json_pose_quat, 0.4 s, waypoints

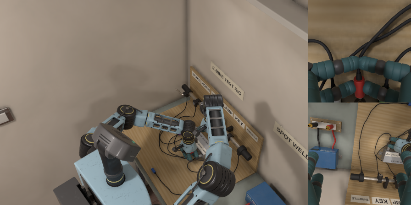R 468 -45 1203, 0 0 -100, 0 100 0, 112, tips 19 -66 131, 19 66 131, -19 66 131, -19 -66 131. L 530 168 818, 0 0 -100, 17 99 0, 0, tips 19 5 108, 19 -6 109, -19 -11 108, -19 11 107. Base. Camera -204 -709 2398, 38 59 -71, 80 -60 -7
{"right": {"position": [0.468, -0.045, 1.203], "rotation": [0.001, 0.000, -1.000, 0.001], "gripper": 0.112, "thumb": [0.019, -0.066, 0.131], "index": [0.019, 0.066, 0.131], "middle": [-0.019, 0.066, 0.131], "ring": [-0.019, -0.066, 0.131]}, "left": {"position": [0.530, 0.168, 0.818], "rotation": [0.001, 0.085, 0.996, 0.001], "gripper": 0.000, "thumb": [0.019, 0.005, 0.108], "index": [0.019, -0.006, 0.109], "middle": [-0.019, -0.011, 0.108], "ring": [-0.019, 0.011, 0.107]}, "base": [0.000, 0.000, 0.000]}

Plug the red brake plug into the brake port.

{"right": {"position": [0.468, -0.045, 1.202]}, "left": {"position": [0.546, 0.166, 0.818], "thumb": [0.019, -0.010, 0.094], "index": [0.019, 0.015, 0.085], "middle": [-0.019, 0.010, 0.086], "ring": [-0.019, -0.009, 0.087]}}
